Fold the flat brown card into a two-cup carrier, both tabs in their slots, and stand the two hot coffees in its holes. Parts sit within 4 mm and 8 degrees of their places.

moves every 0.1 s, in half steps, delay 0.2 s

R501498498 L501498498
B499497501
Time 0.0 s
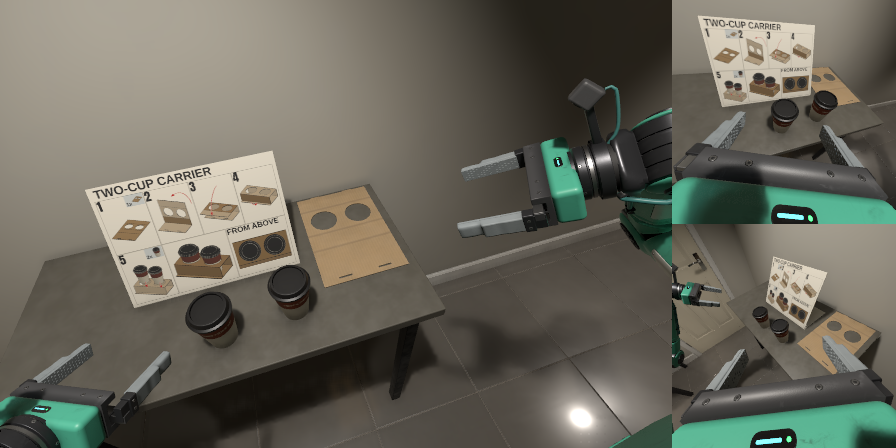C546 R539579335416548526529499596110e644616354 L419611296508548587599502490110e432659196

B498488504
B495475508
B493462512
B491452515
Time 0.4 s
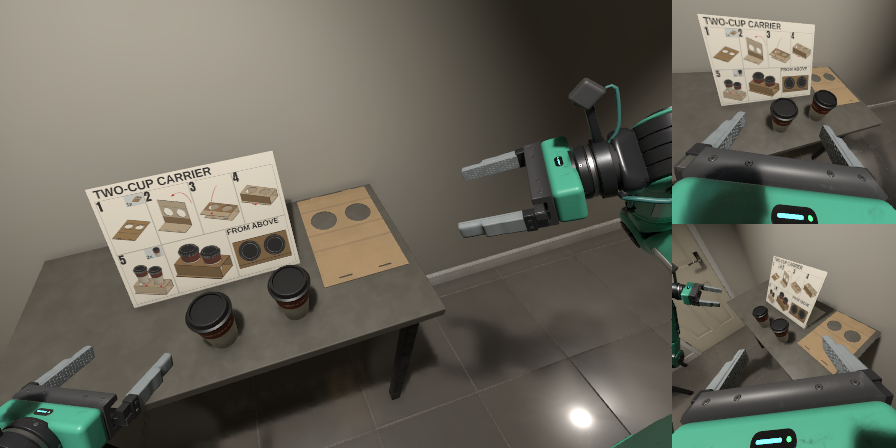C546 R542579336416549525528499596110e648616356 L421611295507548587600501491110e438659195

B490444518
B489438520
B489435521
L503498499 B489436521
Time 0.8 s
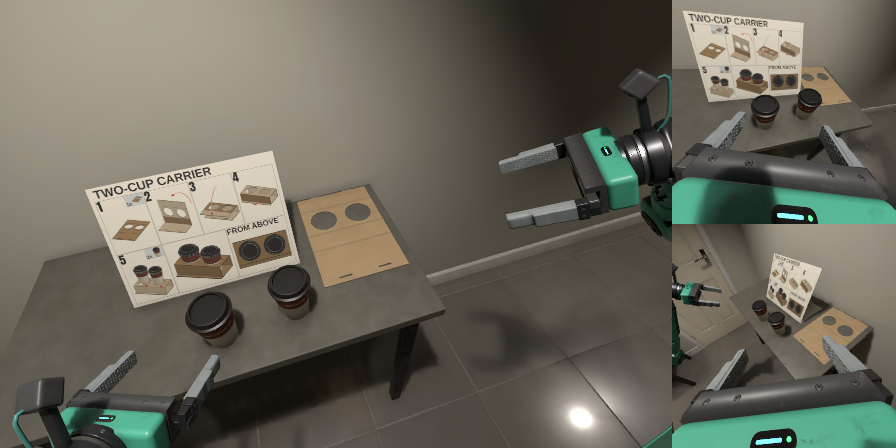C546 R560579340415548521523499597110e664616365 L442611293503548588600502496110e462659194

B489438521
B489442519
B491449516
B493461513
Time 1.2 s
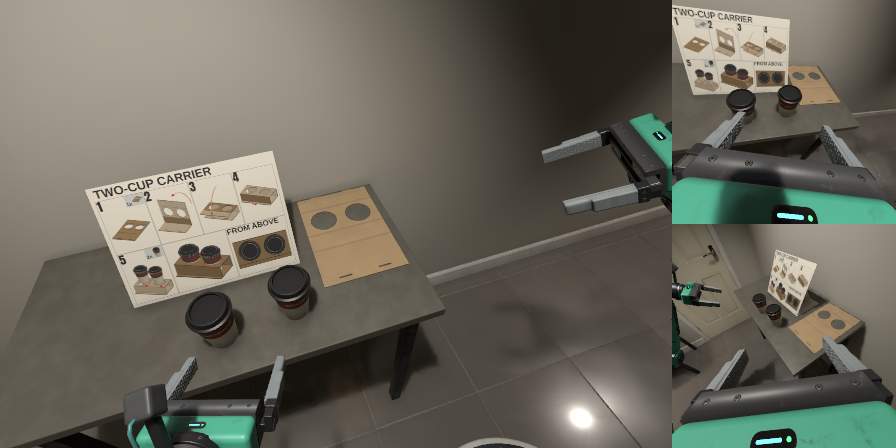C546 R579579345414548515517499599110e681616376 L464611292497548588600502502110e490659194

R497500498 B495472509
B497484505
hold
hold
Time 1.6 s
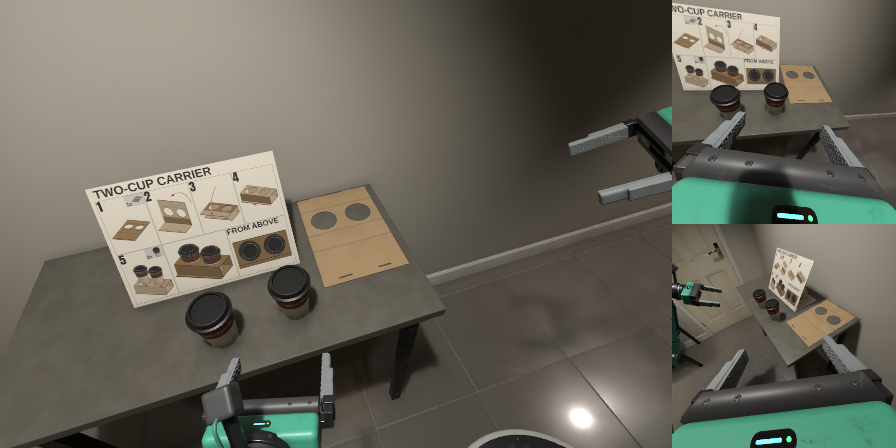C546 R589579349413548513514499599110e689617382 L475611292495548587600502505110e503659195

hold
hold
hold
hold
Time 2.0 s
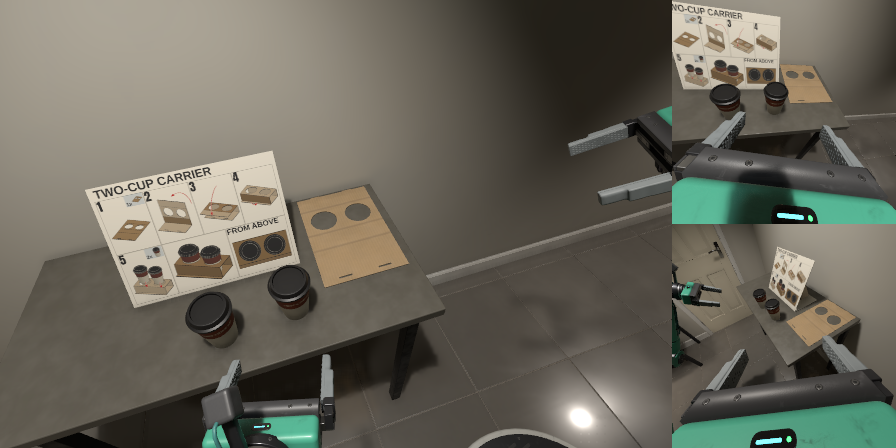C546 R588579348413548513514499599110e689616382 L474611291495548588600502505110e503659195

hold
hold
L499504509
L499510521498500499500
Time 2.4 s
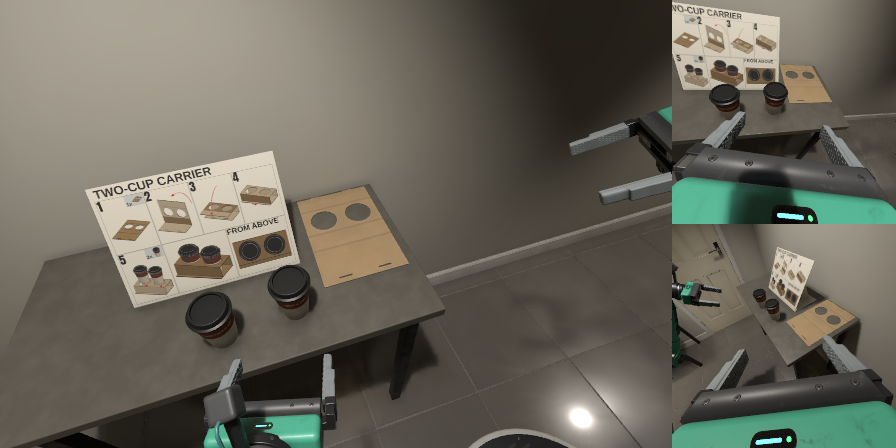C546 R588579348413548513514499599110e689616382 L475611292495548588600502505110e503659195

L496522540496498500500
L491530554496496500500
L489540572494496498500
L486546581491496499500
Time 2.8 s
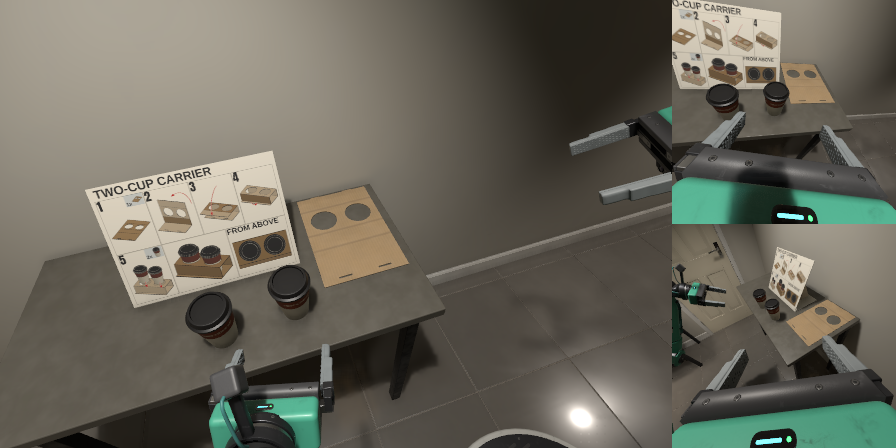C546 R588579348413548513514499599110e689616382 L473615300494550586600501506110e501659197

L486548588491496499500e478498552
L486548588493496500500e484504561
L486548588494496498500e488506566
L486548584494496498500e490504567
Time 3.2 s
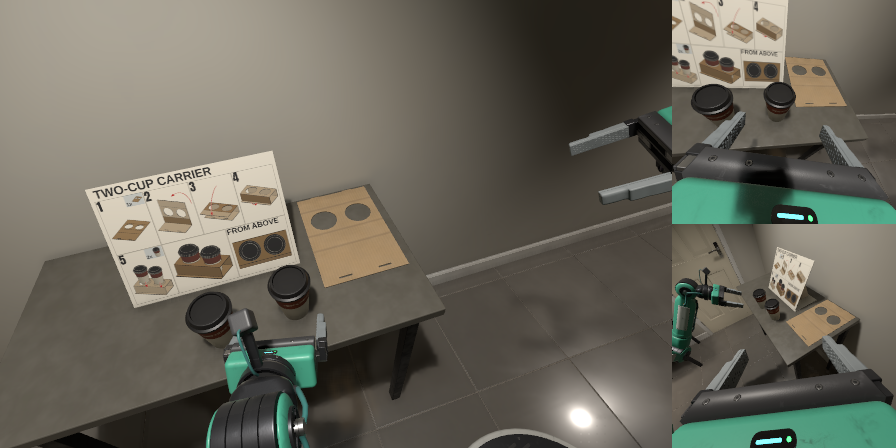C546 R588579348413548513515499599110e689616382 L469626318492556583600501509110e497658207

L488544578494496498500e492502564
L491536566494498498500e496502557
L493524548496498500500
L495514530
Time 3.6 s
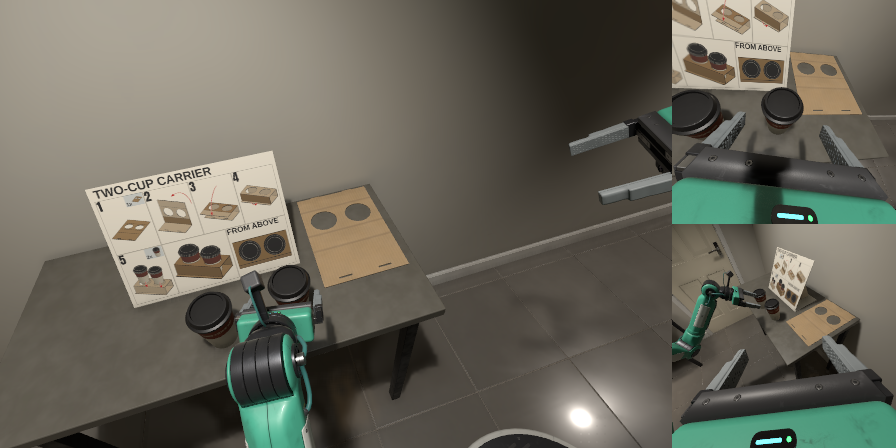C546 R588579349413548513514499599110e689616382 L466635334491560580599500511110e495658220

L499506513
hold
hold
hold
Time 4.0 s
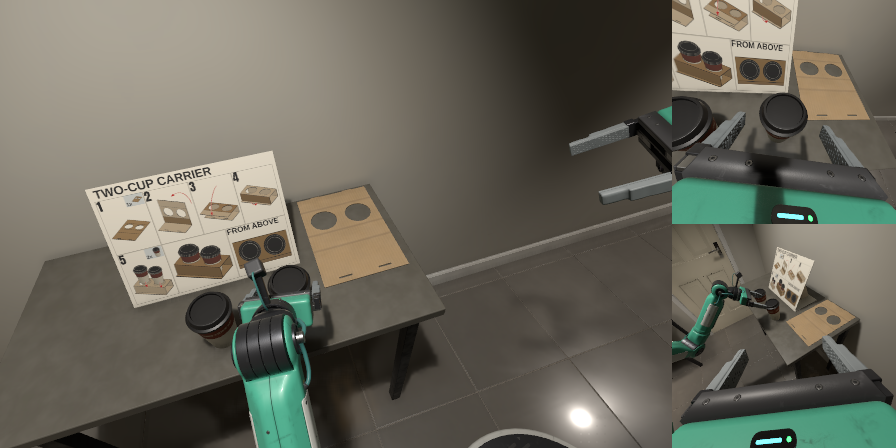C546 R588579348413548513514499599110e689616382 L465638338491561579599500512110e495659223

hold
hold
hold
L504496498
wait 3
L500504504
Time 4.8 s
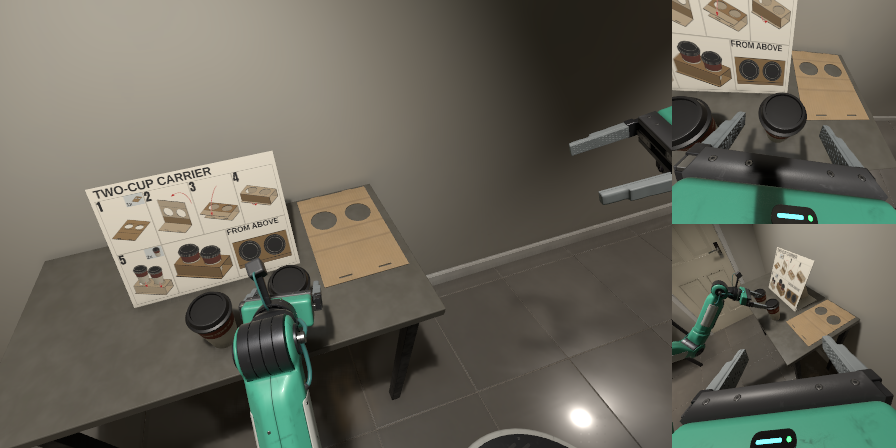C546 R588579348413548513514499599110e689616382 L466638338491561579599500512110e495659223

L500512512
L499524523
L498534532
L498538539
L499538542499500502500
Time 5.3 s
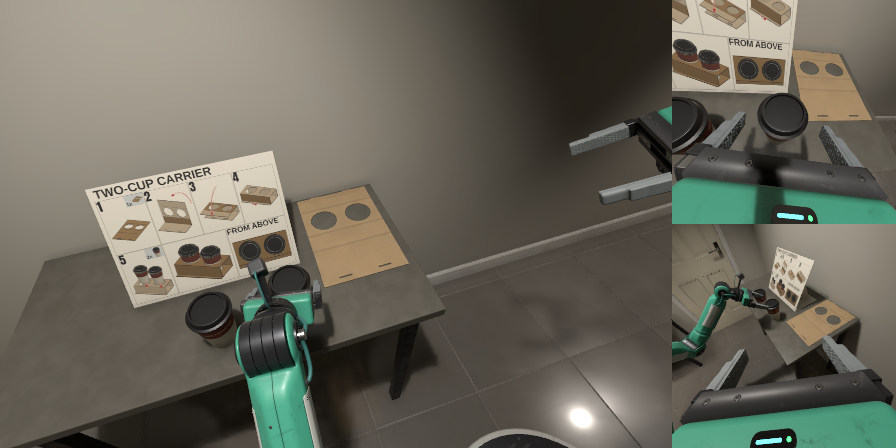C546 R588579348413548513514499599110e689616382 L465642342491561579599500511110e496660226

L497534541
L497530538
L498520529
L498510518
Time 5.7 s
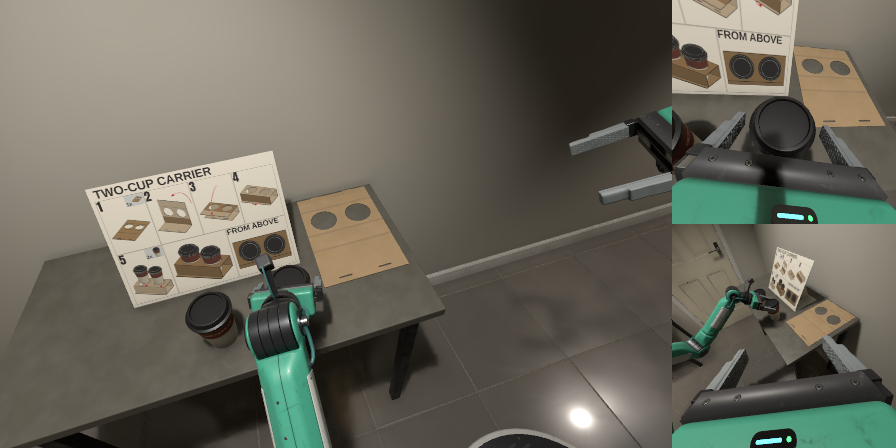C546 R588579349413548513514499599110e689616382 L464650351491561579599500511110e498661232

L501504506
hold
L501498498
L501498498500500500492
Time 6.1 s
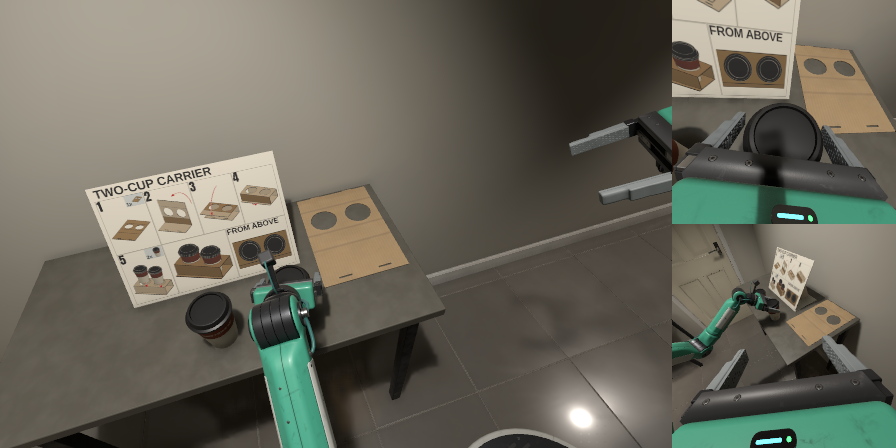C546 R588579348413548513514499599110e689616382 L464652354491561579599501511110e499661233

hold
L501498498500500500492
L501498498500500500492
hold
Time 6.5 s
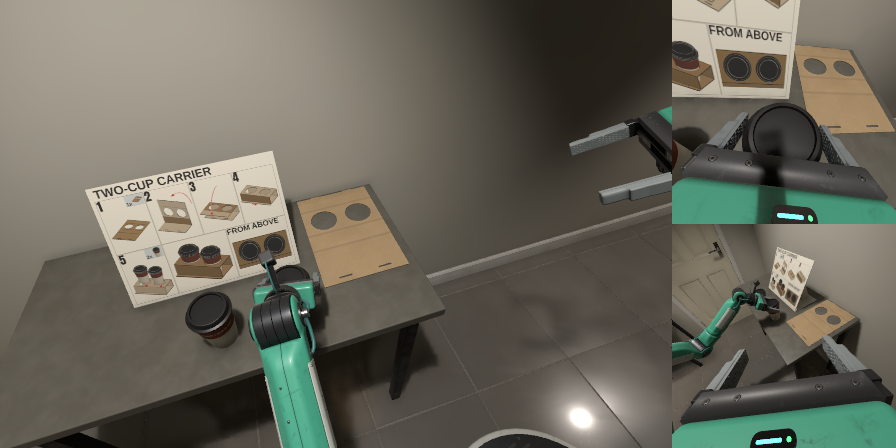C546 R588579348413548513514499599110e689616382 L464652354491561579599500511101e499661233

L501498498500500500492
hold
hold
hold
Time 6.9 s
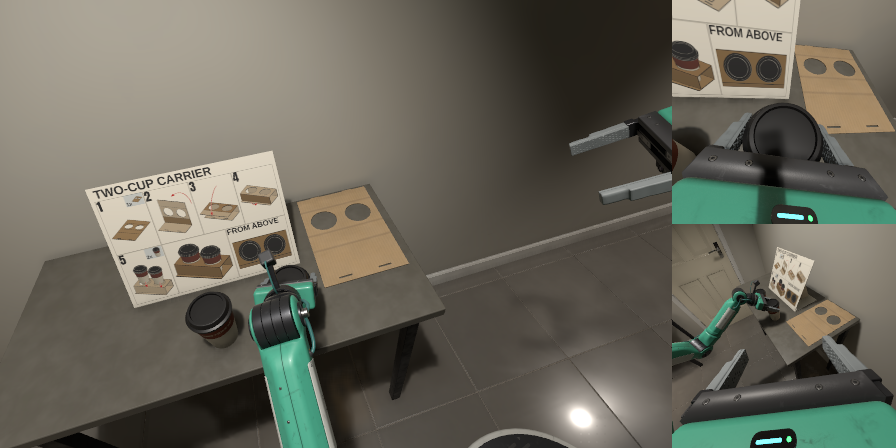C546 R588579348413548513514499599110e689616382 L464652354491561579599500511092e499661233

L501490498500500500492
L501482498
L501462498e494492517
L503444499
L503422499
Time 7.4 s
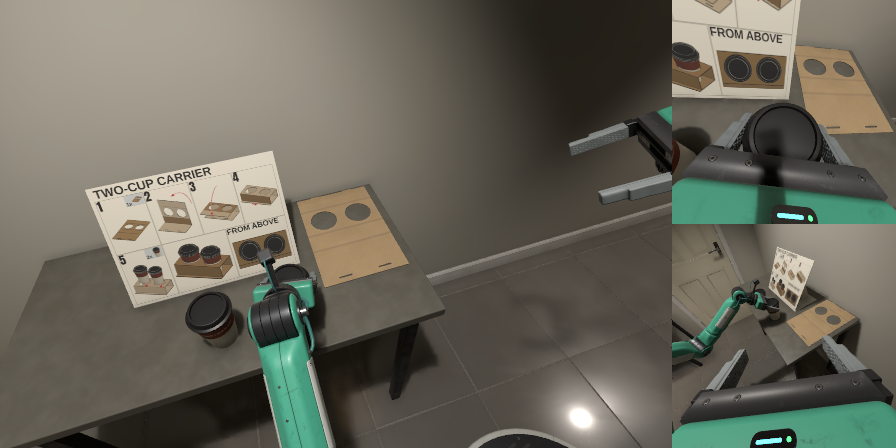C546 R588579349413548513514499599110e689616382 L464650354491561578599500511092e498661235

L501414498
L501410498
L501418498e478470534
L501432498
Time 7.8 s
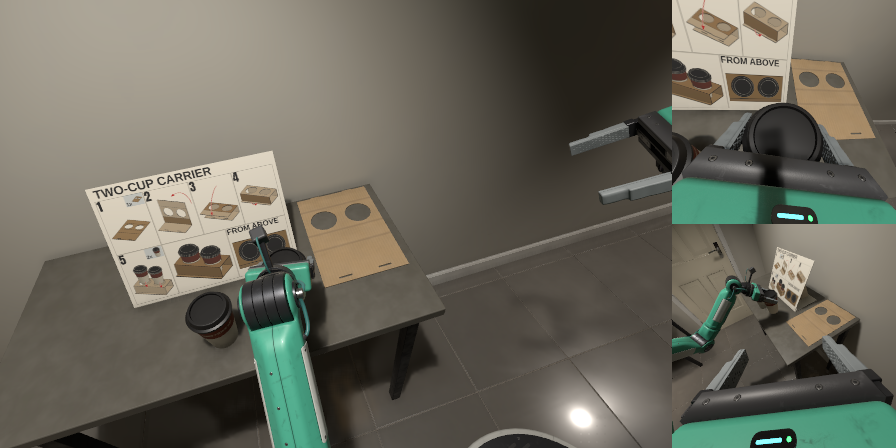C546 R588579348413548513514499599110e689616382 L464633354491561578599500512092e492655240

L503454499
L503476499
hold
hold
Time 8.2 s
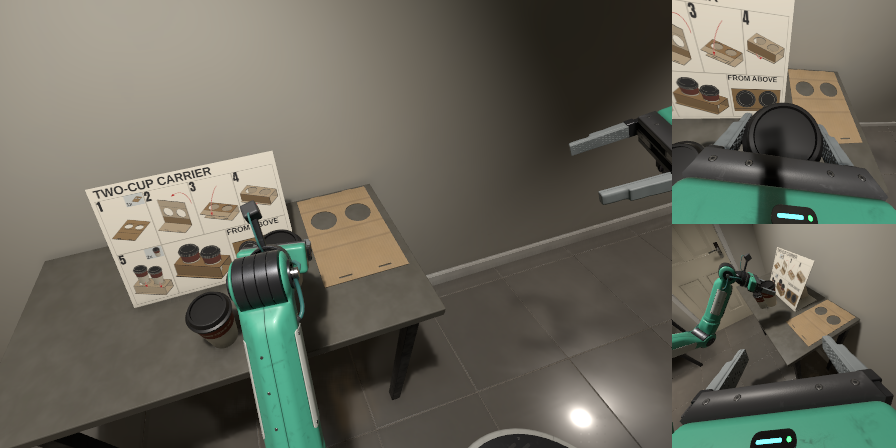C546 R588579349413548513514499599110e689616382 L464624354491561579599500512092e490651244

L490490493
L473482490
L449470484
L430464479
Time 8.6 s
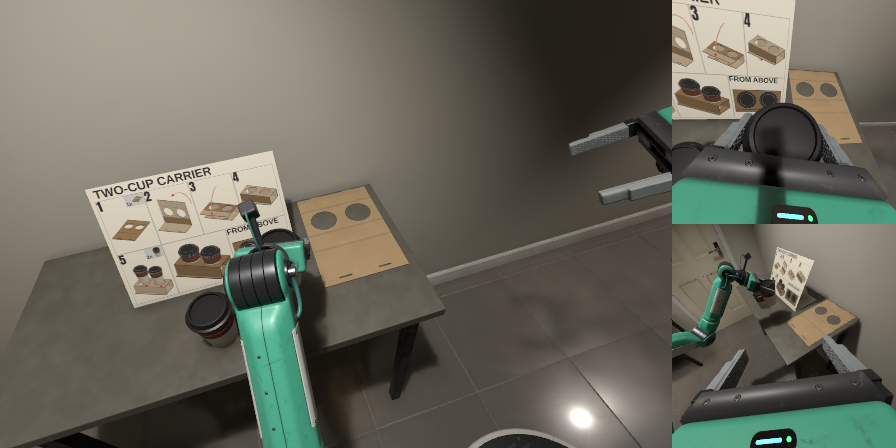C546 R588579349413548513514499599110e689616382 L461622354491561579599500511092e489649244

L412456474502498501500e472462503
L403456473501494503500e472460506
L397460471499492502500e471458505
L395468468500492500500e471458500
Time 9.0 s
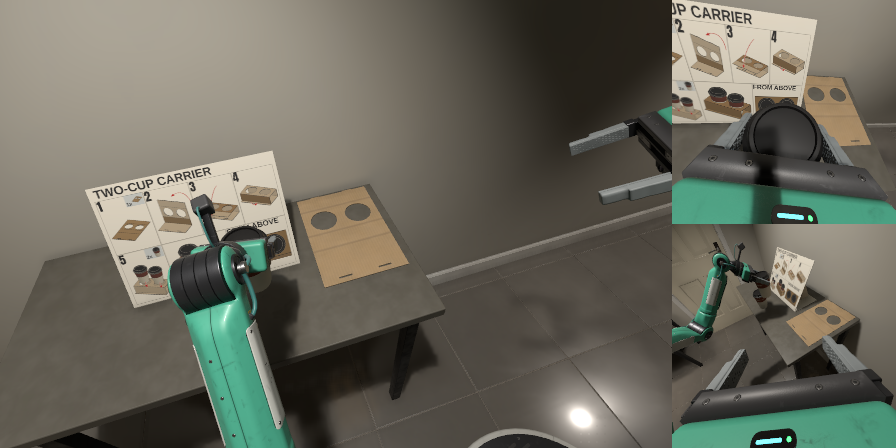C546 R588579348413548513514499599110e689616382 L444615349490561579599500513092e483642243

L395480468502490501500e477464499
L393488467502488501500e479466499
L396502466500486500500e484470499
L397516464499486502500e487476499
